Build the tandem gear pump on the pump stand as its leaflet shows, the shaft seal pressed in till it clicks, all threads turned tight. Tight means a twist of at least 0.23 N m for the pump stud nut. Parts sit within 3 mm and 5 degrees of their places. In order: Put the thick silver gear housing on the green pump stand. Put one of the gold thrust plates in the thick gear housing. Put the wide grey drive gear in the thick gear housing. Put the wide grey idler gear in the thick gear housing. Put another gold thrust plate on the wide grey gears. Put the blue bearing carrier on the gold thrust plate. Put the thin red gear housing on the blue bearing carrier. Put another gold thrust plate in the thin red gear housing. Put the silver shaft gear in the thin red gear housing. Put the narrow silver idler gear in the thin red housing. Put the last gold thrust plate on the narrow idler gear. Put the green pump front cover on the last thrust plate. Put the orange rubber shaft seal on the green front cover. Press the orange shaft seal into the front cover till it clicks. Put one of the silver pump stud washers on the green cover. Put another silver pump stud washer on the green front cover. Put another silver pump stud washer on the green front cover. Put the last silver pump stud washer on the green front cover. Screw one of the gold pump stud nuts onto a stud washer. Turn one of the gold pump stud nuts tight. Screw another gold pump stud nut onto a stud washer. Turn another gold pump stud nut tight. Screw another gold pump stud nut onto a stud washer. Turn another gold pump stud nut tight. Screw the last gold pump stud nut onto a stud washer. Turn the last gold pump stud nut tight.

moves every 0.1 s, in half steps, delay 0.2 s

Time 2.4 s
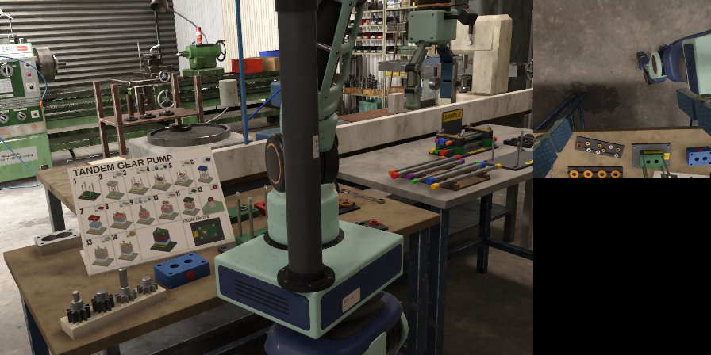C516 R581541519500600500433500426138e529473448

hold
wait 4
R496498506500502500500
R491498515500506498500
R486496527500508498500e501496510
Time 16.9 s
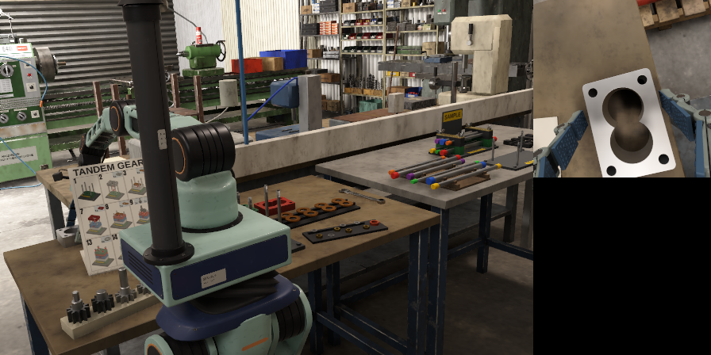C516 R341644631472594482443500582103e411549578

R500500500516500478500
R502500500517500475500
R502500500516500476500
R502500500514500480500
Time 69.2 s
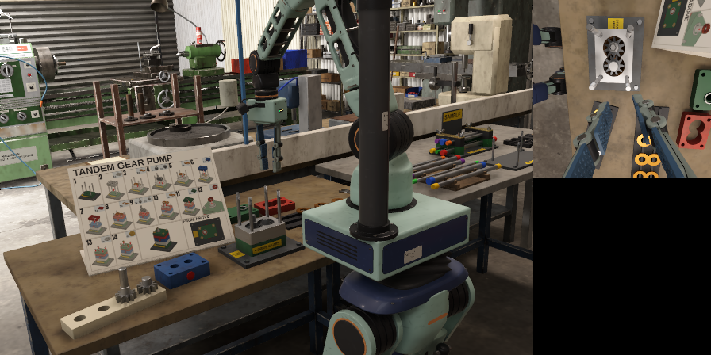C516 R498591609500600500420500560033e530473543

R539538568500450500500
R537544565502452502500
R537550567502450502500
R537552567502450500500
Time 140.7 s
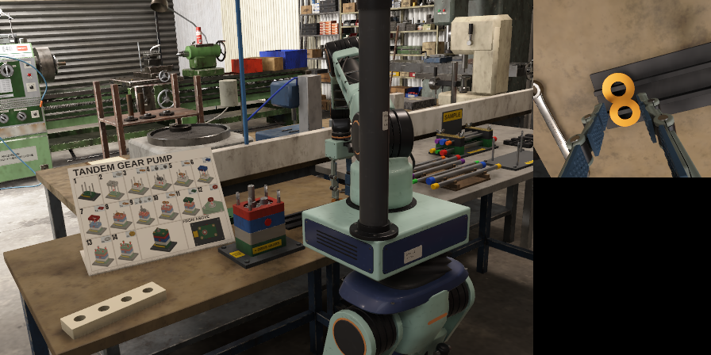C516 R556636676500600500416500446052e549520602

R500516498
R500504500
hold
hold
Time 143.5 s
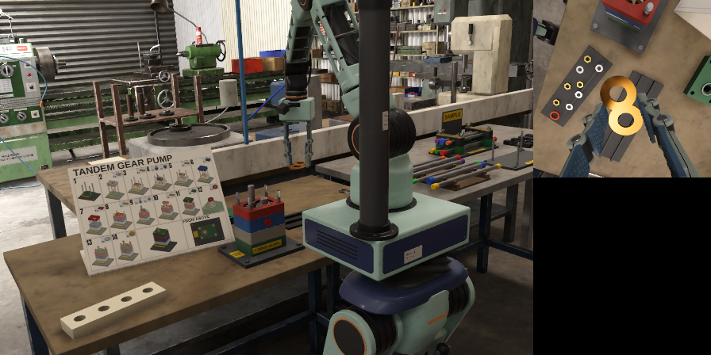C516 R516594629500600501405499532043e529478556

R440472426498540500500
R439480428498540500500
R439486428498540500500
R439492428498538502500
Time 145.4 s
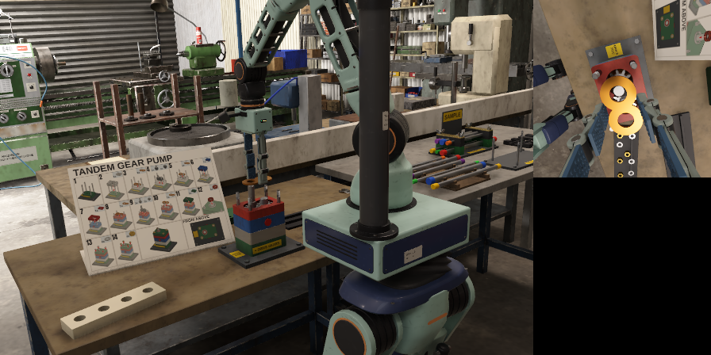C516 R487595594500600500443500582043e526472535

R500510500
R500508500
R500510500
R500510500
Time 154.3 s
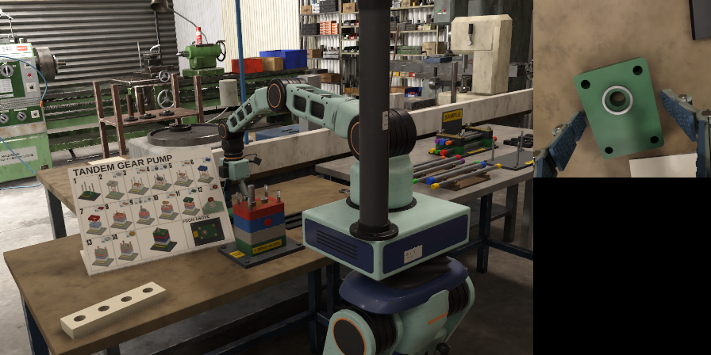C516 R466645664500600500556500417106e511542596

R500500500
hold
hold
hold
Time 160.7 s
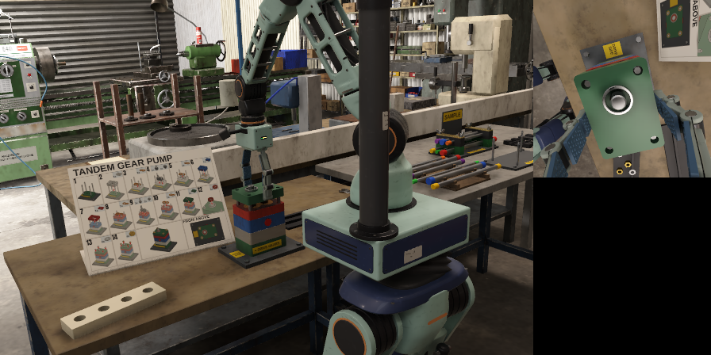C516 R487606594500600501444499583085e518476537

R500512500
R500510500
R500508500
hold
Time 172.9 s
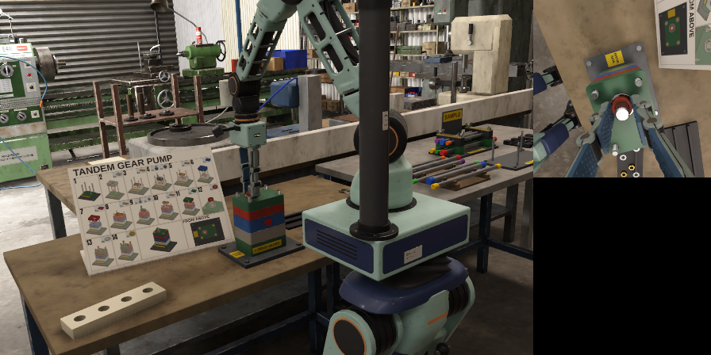C516 R483603591500600501446499584027e518475535

hold
R500498500
R498490500
R498486500
hold
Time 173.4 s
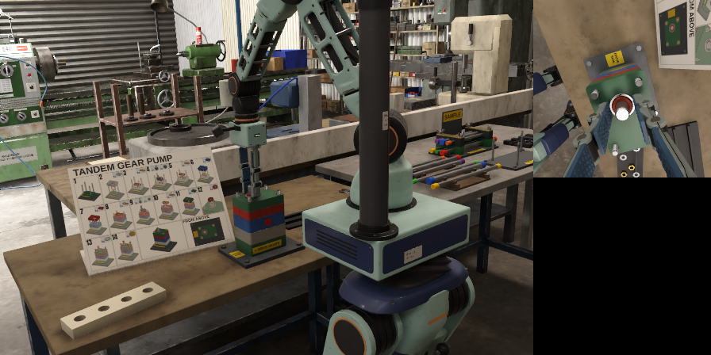C516 R483603591500600501446499584033e518475535

hold
hold
R500500500500500500488
hold
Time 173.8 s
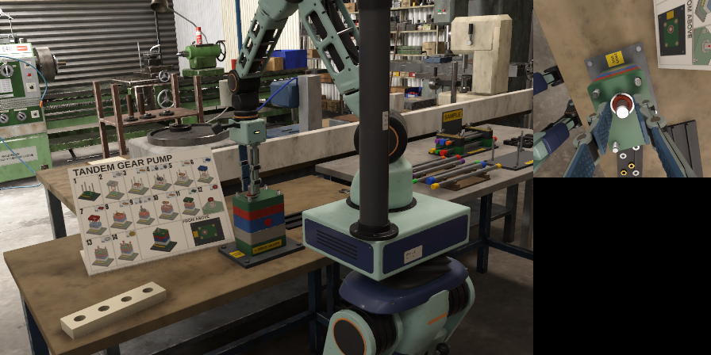C516 R483601591500600501446499584033e519475534

R500504500
R500506500
R500508500
R500508500
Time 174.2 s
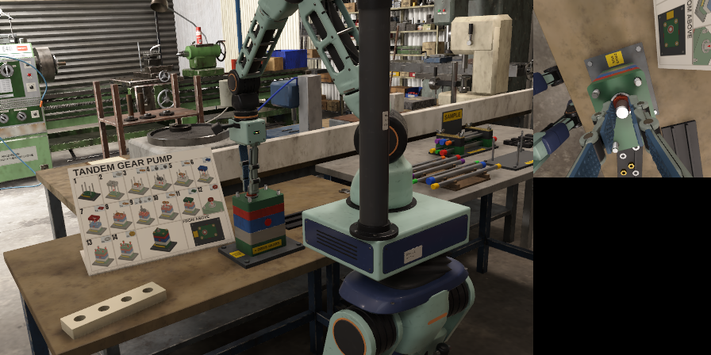C516 R483601591500600501446499584021e519475534

R500510500
R500514500
hold
hold
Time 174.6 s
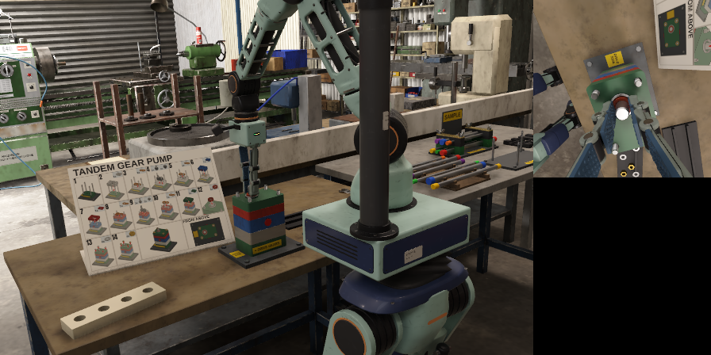C516 R483602591500600501446499584021e518475535

R500508500
R500502500
R500496500
R500492500
hold
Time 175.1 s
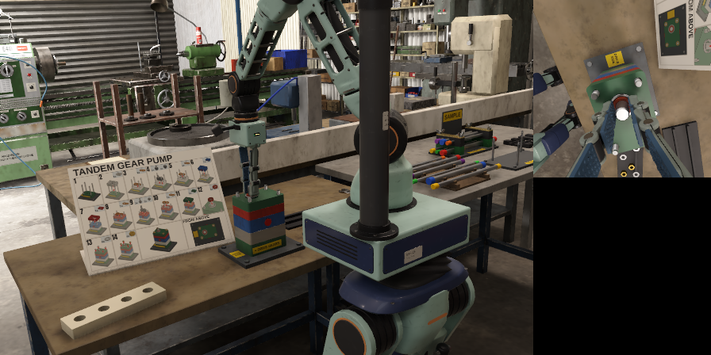C516 R483602591500600500446499584021e518475535

hold
hold
R500486500500500500510
R500470500
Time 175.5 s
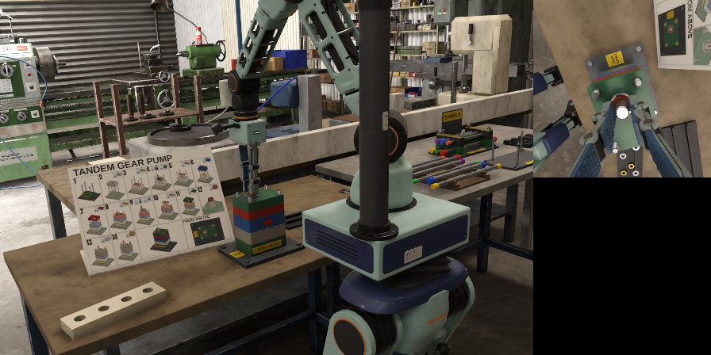C516 R483601591500600501446499584021e519475534

R502448500
R508434503
R523440510500502500500
R537458519500504500500
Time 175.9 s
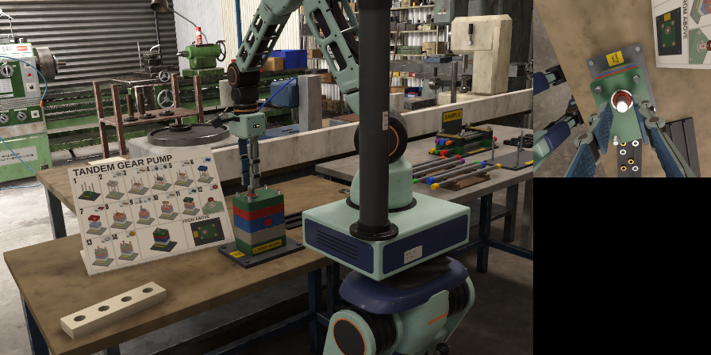C516 R483595591500600501446499584031e523473532

R534480516
R524494512498502498500
R530502513498502498500
R543504522500504500500
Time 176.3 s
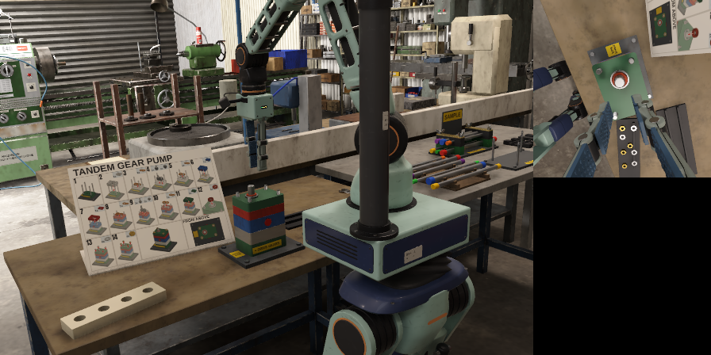C516 R489585594499600501447499585031e531470531

R567510532500506500500
R586518542500508500500
R595532547500510500500
R597544548500510500500
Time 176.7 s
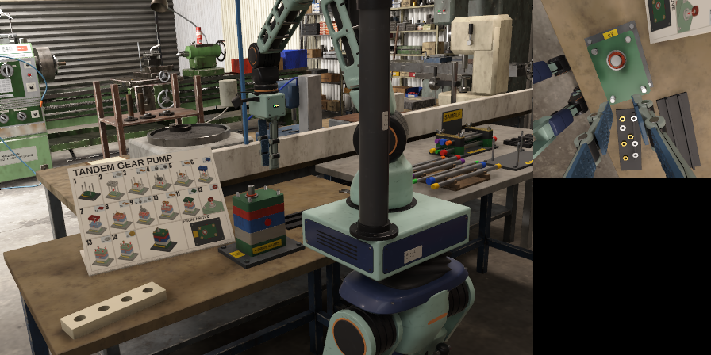C516 R499586599500600500450500586031e533470533

R598554546500508498500
R594560545500508498500
R592564545502508498500
R590564544502508498500
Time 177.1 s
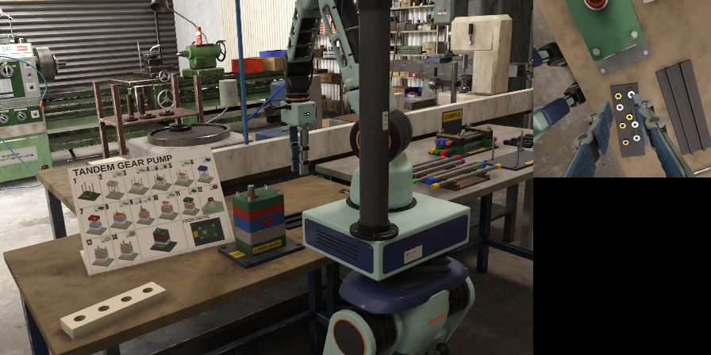C516 R520595609499600500456500590031e532472541

R590564542500508500500
R590564544500508500500
R592566545502508500500
R584566541502508500500
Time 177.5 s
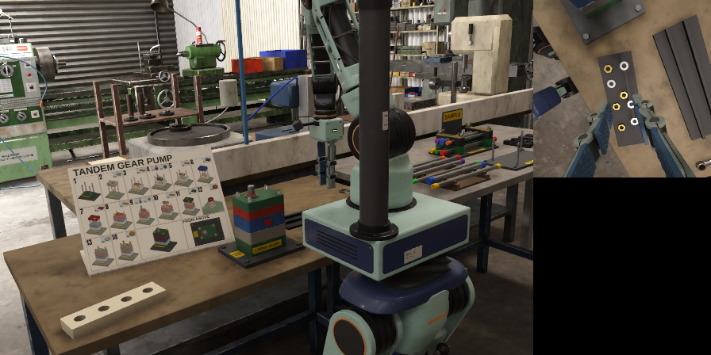C516 R540609618500600499461500592031e529478557

R568574530502506498500
R543576522502504498500
R520558512
R508538503
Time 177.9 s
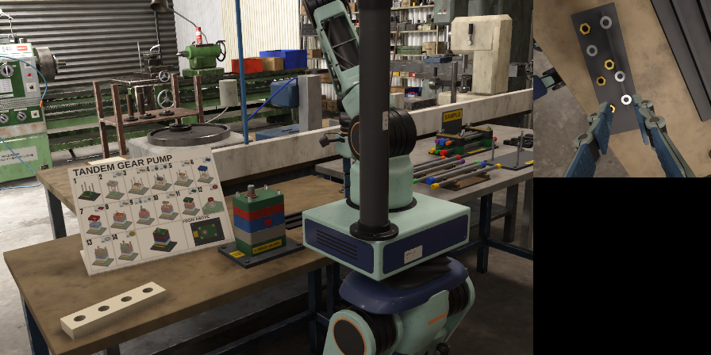C516 R558625627500600499467501594031e534488575

R500518500
hold
hold
hold
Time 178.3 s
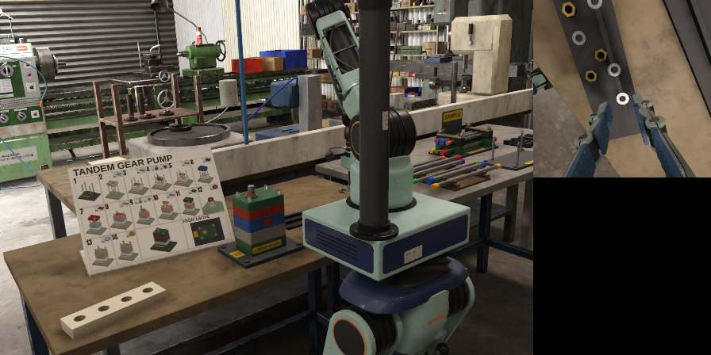C516 R561634628500600500467500595031e536494582

R498508500500500500494
R496518499
R496530499
R496536499
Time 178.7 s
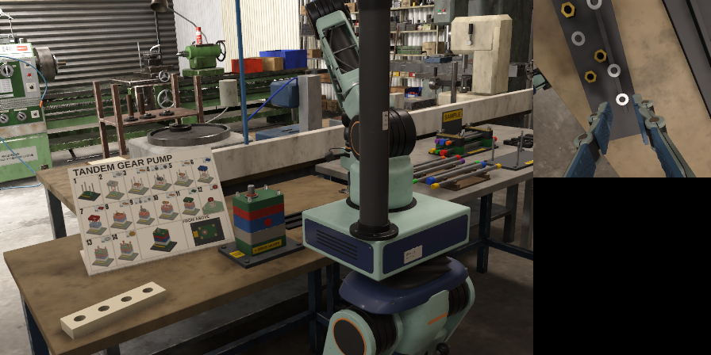C516 R561635628500600500467500595030e536494582

R498532500
R498522500
R498510500
hold
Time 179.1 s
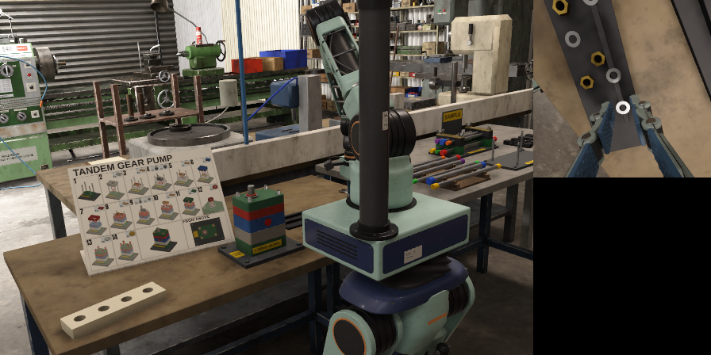C516 R560641628500600500467500595025e536498586

hold
hold
R500500500500500500491
hold
hold
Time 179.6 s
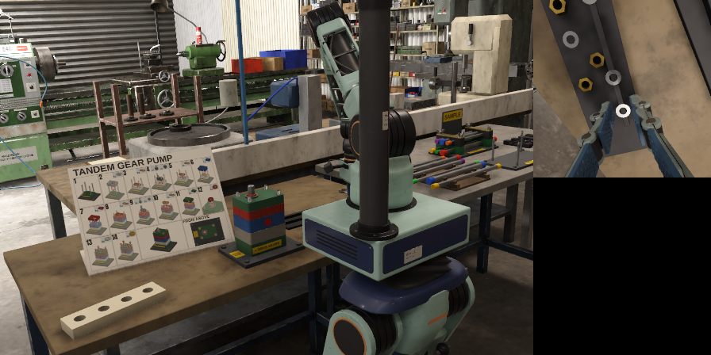C516 R560643628500600500467500595025e537499586

hold
hold
R500500500500500500497
R500494500500500500497
R500482500
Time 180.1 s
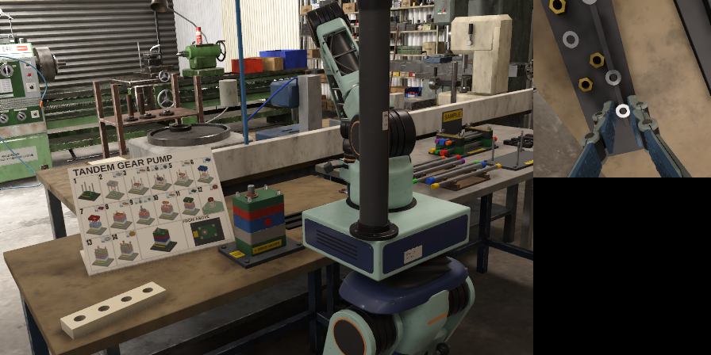C516 R560643628500600500467500595019e537499586

R492460497
R481436493
R460420483
R437420475e456450425
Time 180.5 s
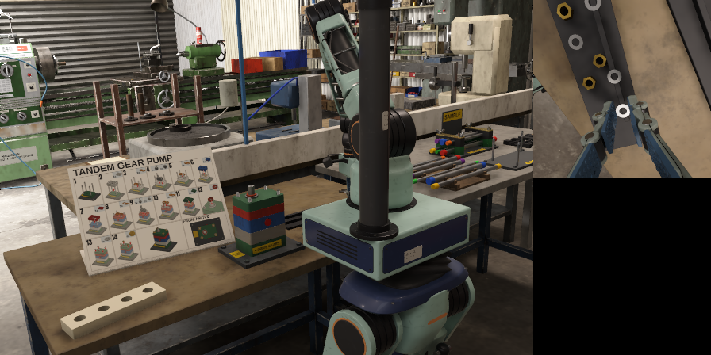C516 R559636628500600500467500594019e536496584

R420424468
R411426464
R409430462
R409432464
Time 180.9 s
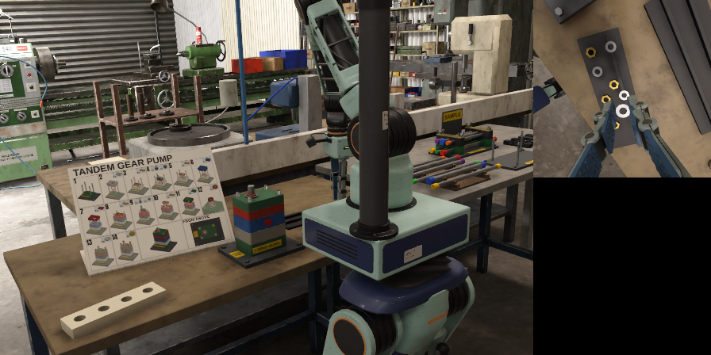C516 R544619622500600501467499595019e528485568

R409430464
R411430464
R411432466
R407434465
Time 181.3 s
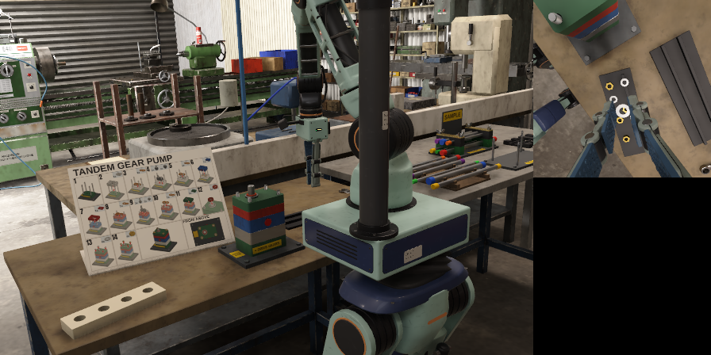C516 R525604614500600501467499595019e525477550

R403440463
R401452460
R401464460
R405476463
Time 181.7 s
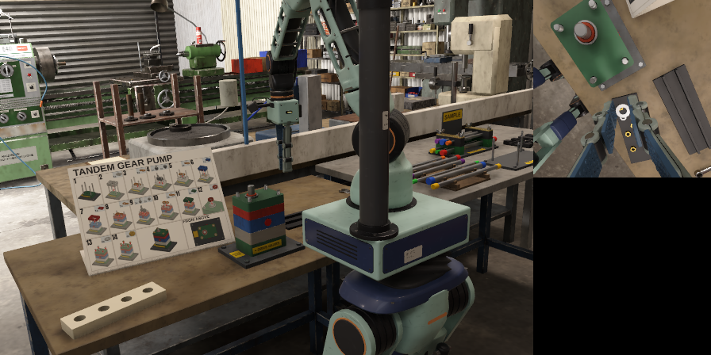C516 R505590606500600501467499595019e527472537

R424488470
R447496478
R466500486
R473502489
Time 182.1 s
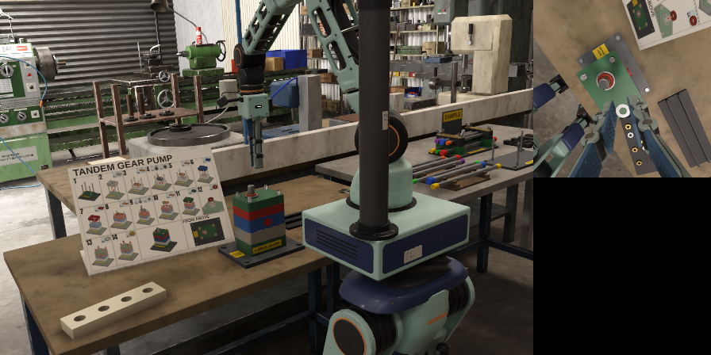C516 R486585599500600500467500594019e524472532

R471512489
R464530488
R468540488
R483538493
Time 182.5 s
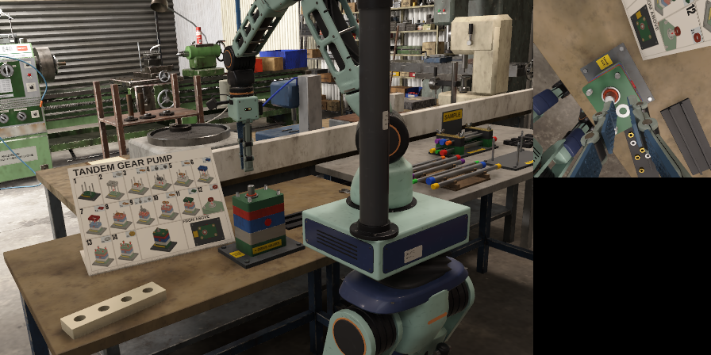C516 R480587596500600500467500595019e521474532

R496526497
hold
hold
hold
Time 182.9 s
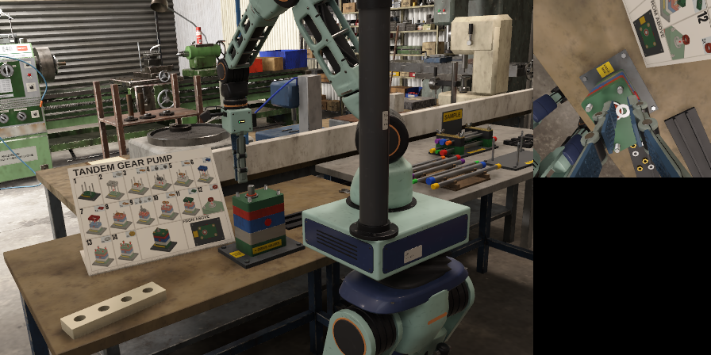C516 R476594595500600500467500594019e515476533

R490500496
R481504495
R477510492
R483516493
R490520496
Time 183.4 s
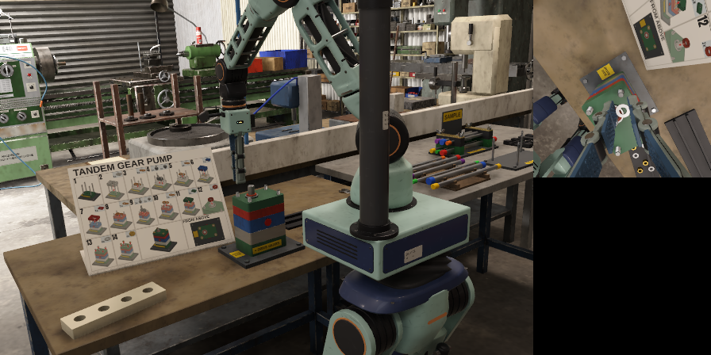C516 R474594595500600500467500595019e514477533

R498524500
R502524502
R500518500
R500510500
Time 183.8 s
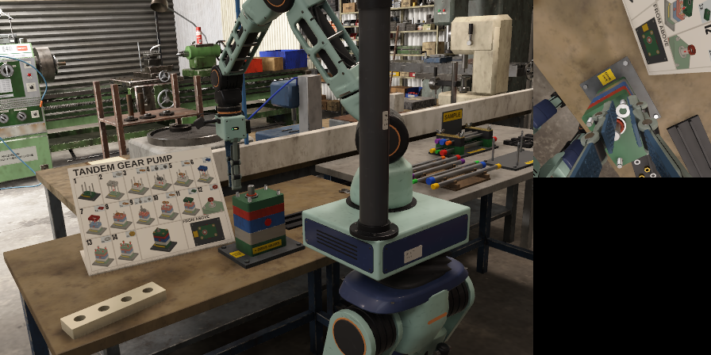C516 R472599594500600500467500594019e511479533

R500504500
hold
hold
hold
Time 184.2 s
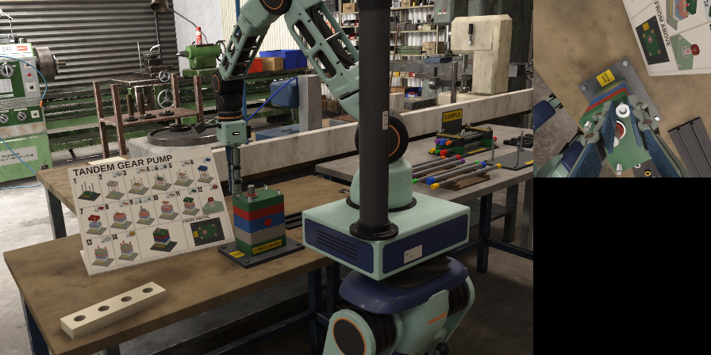C516 R472601594500600500467500594019e510480534

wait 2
R500504500
R500508500
R500508500
R500508500
R500508500
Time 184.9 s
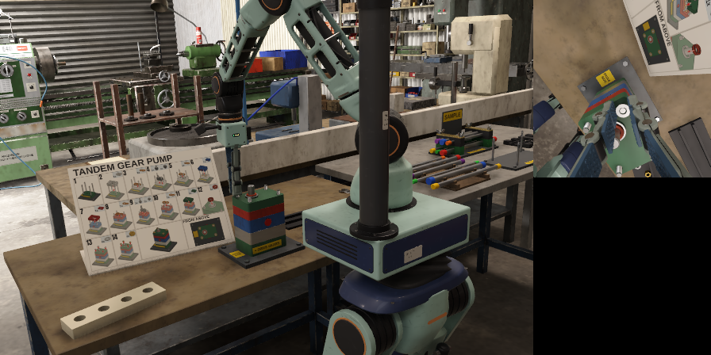C516 R472603594500600500467500595019e509480534

R500508500
hold
R500502500
hold
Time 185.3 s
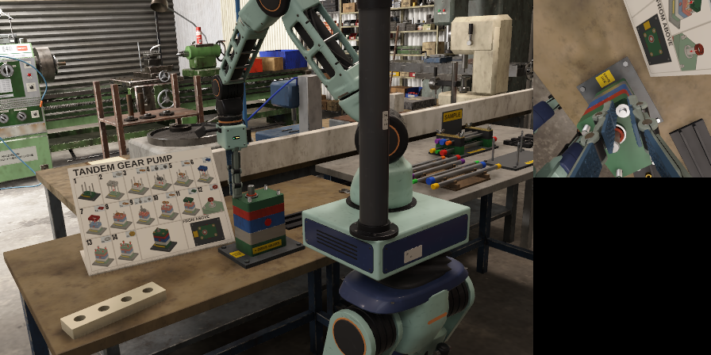C516 R472604594500600500467500595019e509480535

hold
R500500500500500500508
hold
hold
hold
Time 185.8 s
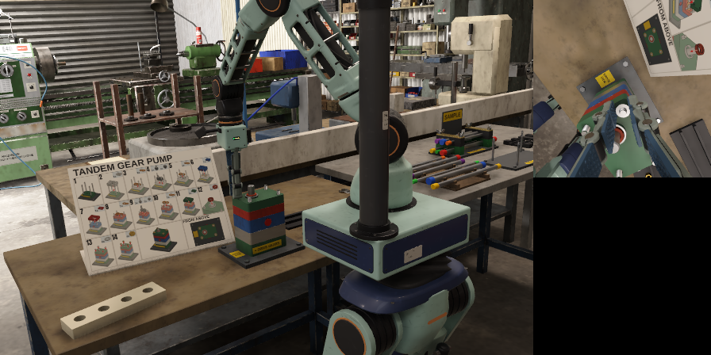C516 R472604594500600500467500595022e509481535

R500492500
R500478500
R504458503
R510440504
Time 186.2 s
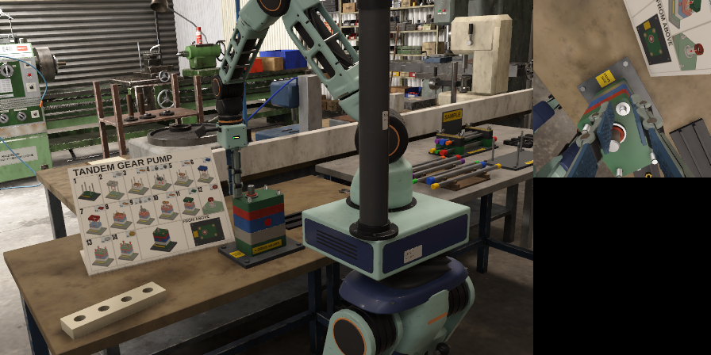C516 R472603594500600500467500594027e509480535

R521442508
R534462512
R536484514
R528494513
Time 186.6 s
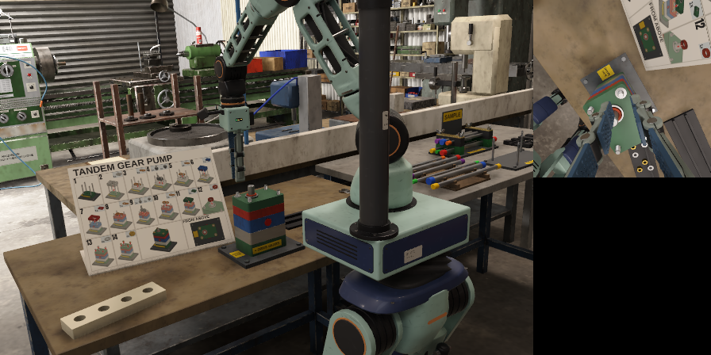C516 R475592595499600500467500594027e515476532

R532500514
R551504519e511496504
R576512530
R595522539
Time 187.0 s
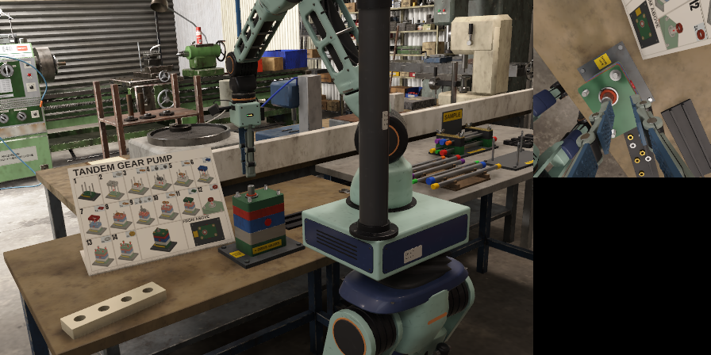C516 R483591598500600500467500594027e519474533

R608536543
R604546543
R604554543
R600558542
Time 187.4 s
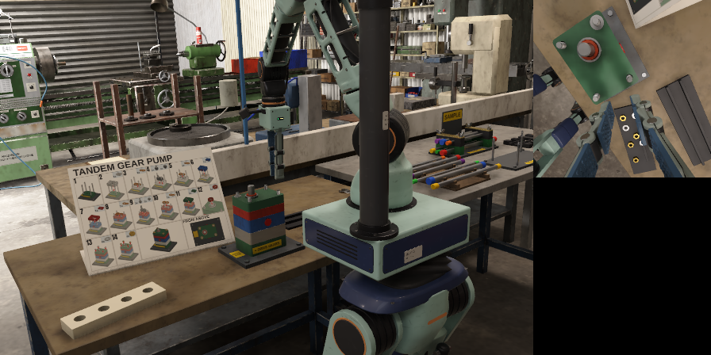C516 R504597606499600500467500594027e523474538

R601562540
R599562540
R599562540
R599562540
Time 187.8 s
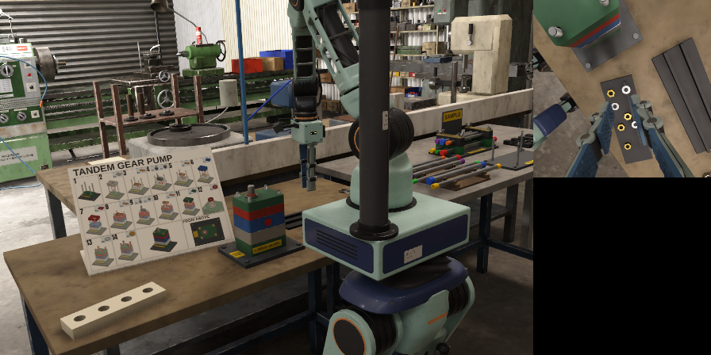C516 R526610615500600499467500594027e523478551

R586568533
R563576525
R538570515502502500500
R517548507
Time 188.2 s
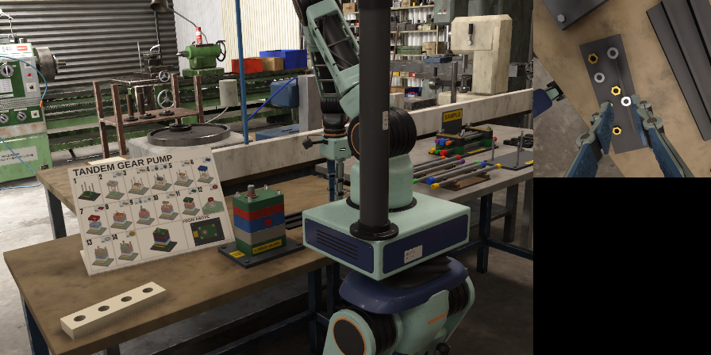C516 R546624623500600499467501595027e527486568

R504526503
R498510500
hold
R500500500
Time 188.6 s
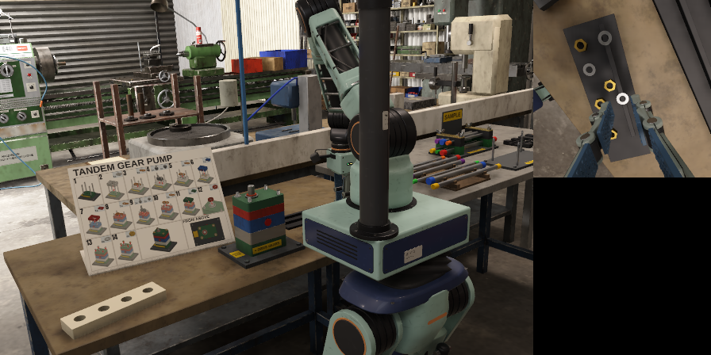C516 R549634624500600500468500595027e530492578

hold
R500504500500500500497
R502512500
R504524501
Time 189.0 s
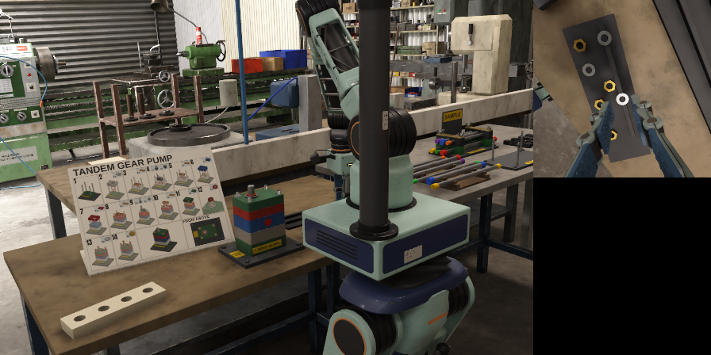C516 R549634624500600500468500595027e530492578

R502534502
R502534502
R502528500
R500516500
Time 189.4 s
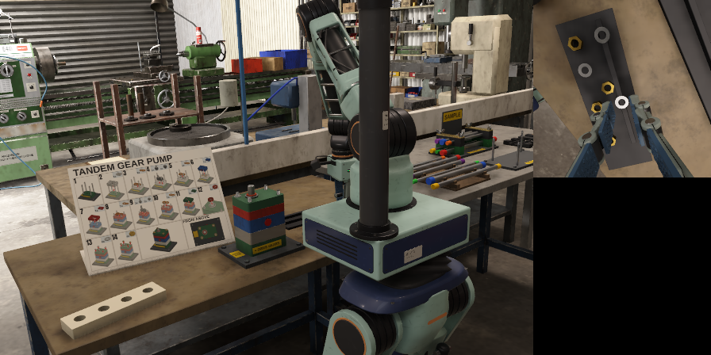C516 R550640625500600500468500595024e531495581

R500506500
hold
hold
R500500500500498500492
hold
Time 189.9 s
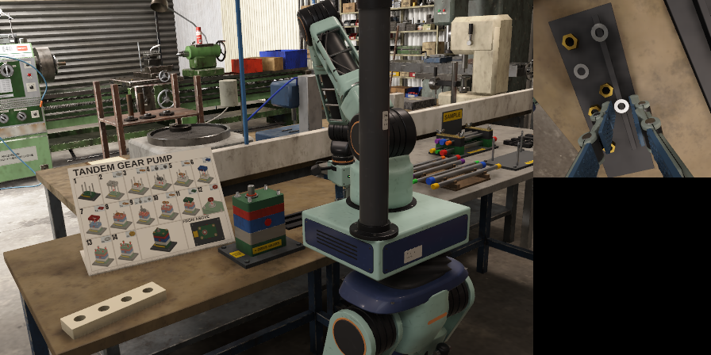C516 R550643625500600500468500595024e531498584

hold
hold
hold
hold
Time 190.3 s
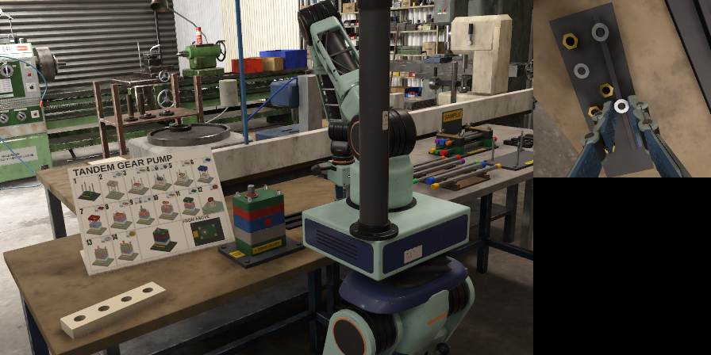C516 R550643625500600500467500594019e532498584

R500492500
R498478500
R493456495
R484432489500496500500
R463418477500490500500
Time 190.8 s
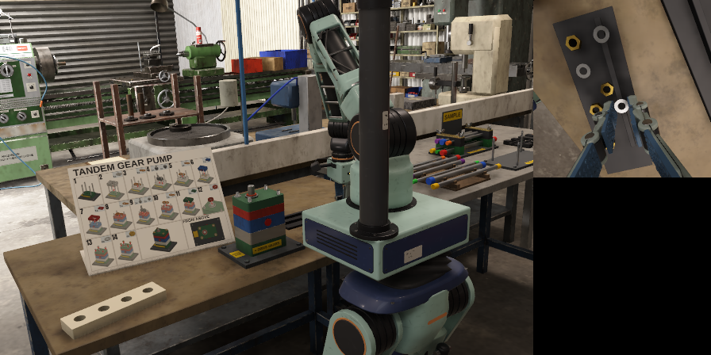C516 R550639625500600500467500594019e531496582

R443414466500484498500
R428416457500480498500
R423420452498478500500
R424424450498480500500
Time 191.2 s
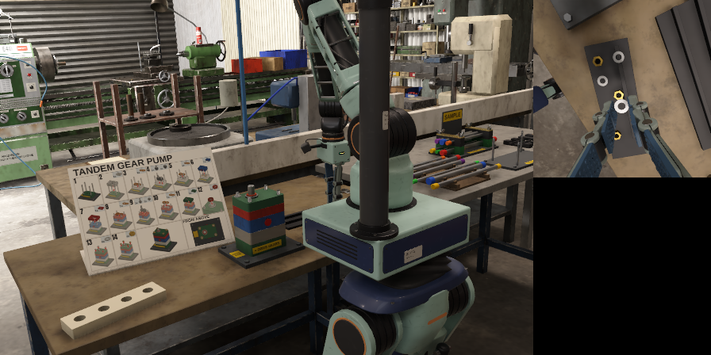C516 R540622619500600501459499591019e528485568

R423424452498480500500
R421422452498478500500
R423424454498478500500
R419426451498478500500
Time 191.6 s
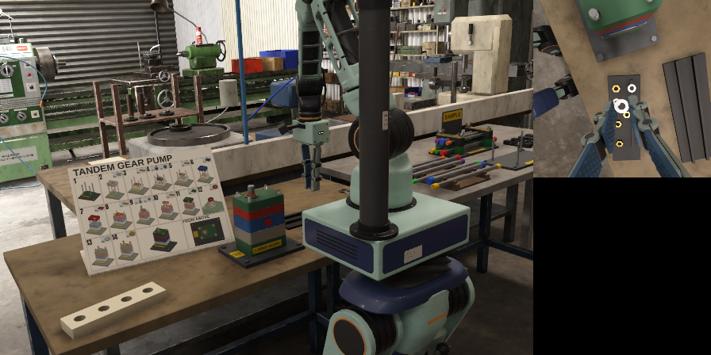C516 R524605609500600501445499584019e529475547

R416434449498476500500
R412448446498476500500
R412464448500476500500
R424478456500478500500
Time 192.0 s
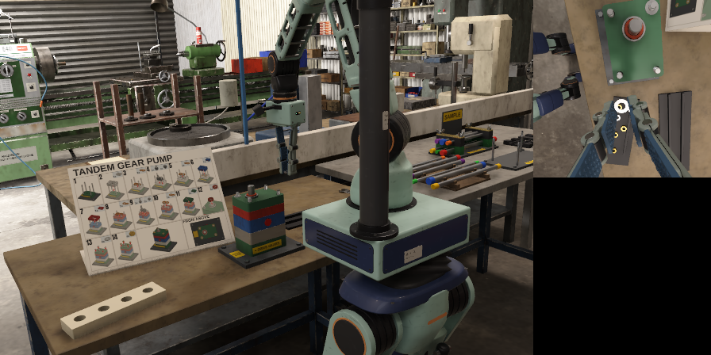C516 R506590598500600501432499573019e536469534

R445490466498484500500
R463498477498490502500
R476500486498494502500
R476510486500494500500
